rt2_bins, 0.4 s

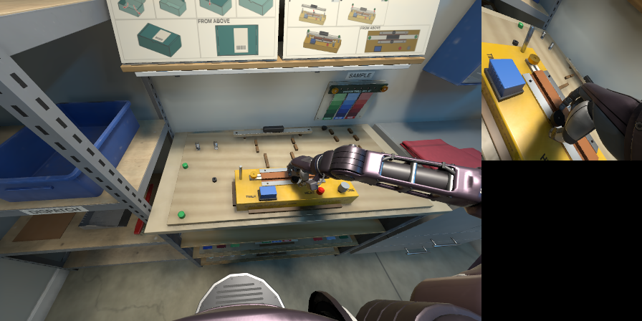R 423 -209 102, 0 1 -100, 93 37 0, 23, tips 10 15 104, 13 63 105, 6 37 58, -8 34 51, -18 34 46. Base. Camera 128 -8 545, 66 -4 -75, -7 -100 0

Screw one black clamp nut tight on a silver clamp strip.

0 128 128 134 128 128 128 187 128 128 128 127 125 128 127 128 129 128 128 129 129 127 130 128 128 128
